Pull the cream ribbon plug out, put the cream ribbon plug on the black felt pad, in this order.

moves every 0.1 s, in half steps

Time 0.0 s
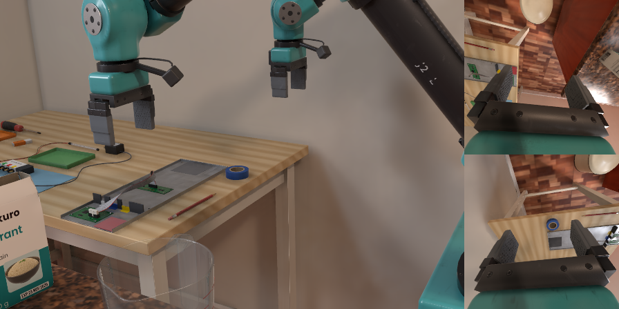C519 R534579600500600500447500415094 L452571489500600499448499415094

L500500500500500500497
L498504504
R503500500 L495510513500500500491
R504500502 L491522529501500502500
R506500501 L485536545502500503489
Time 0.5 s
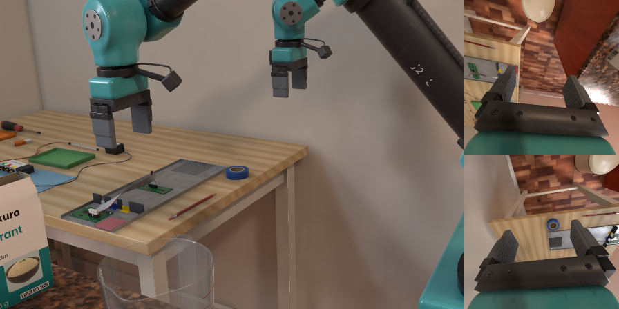C519 R534579600500600500447500415094 L450574494499600500448500415080

R507500503 L477548558505500507500
R510500503 L472556571507502510487
R512500504 L471560577509502513500
R512500504 L471560577510502518487
R514500502 L468560576512502521500
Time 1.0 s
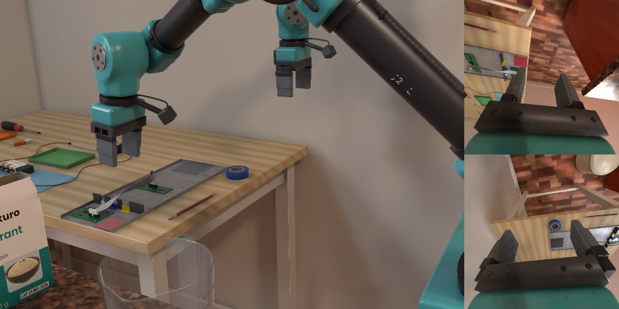C519 R537579601500600500447500415094 L443590513488599507446499416051

R514500502 L467560575515502521486
R514500502 L466560573515502521500
R515500504 L466558573514502520490
R515500504 L463560572513502518500
R515500504 L460562572513502518500
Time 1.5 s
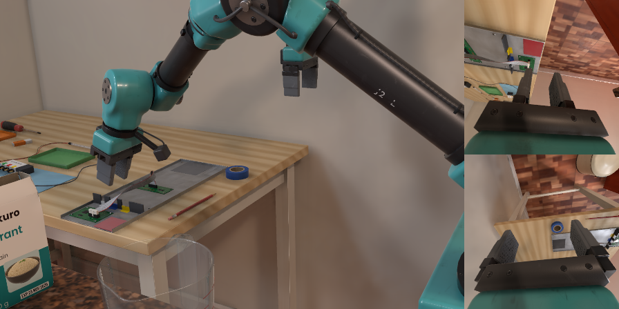C519 R541579602500600500447500415094 L433607534471594519445500417032

R515500504 L459560568509500516500
R512500504 L461556559507500510500
R512500504 L462550551
R512500504 L464542542502500503500
R510500503 L470536533
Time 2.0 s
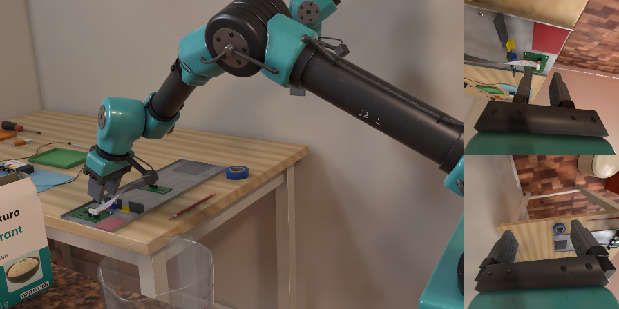C519 R545579603500600500447500415094 L423621548465591523444500417032

R508500501 L474528523
L479520515
R503500500 L487512509
R503500500 L493506505
hold
